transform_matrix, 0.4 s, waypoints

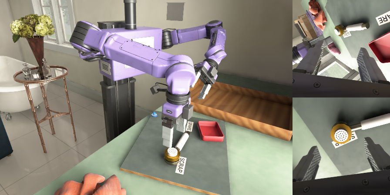R 627 -239 126, 0 0 -100, -29 96 0, 84. L 526 -7 182, 20 -80 -56, 35 59 -72, 65. Base. Camera 957 -625 497, -70 57 -43, 63 78 1
right matrix: -0.959 -0.285 0.004 0.627 -0.285 0.959 0.002 -0.239 -0.004 0.001 -1.000 0.126; gripper: 0.084
left matrix: -0.913 0.354 0.205 0.526 0.050 0.594 -0.803 -0.007 -0.406 -0.722 -0.560 0.182; gripper: 0.065
base: 0.000 0.000 0.000

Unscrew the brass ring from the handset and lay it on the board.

right matrix: -0.982 0.187 0.002 0.626 0.187 0.982 -0.001 -0.239 -0.002 -0.001 -1.000 0.110
left matrix: -0.647 0.726 0.232 0.556 0.393 0.578 -0.715 -0.072 -0.653 -0.371 -0.660 0.134; gripper: 0.066
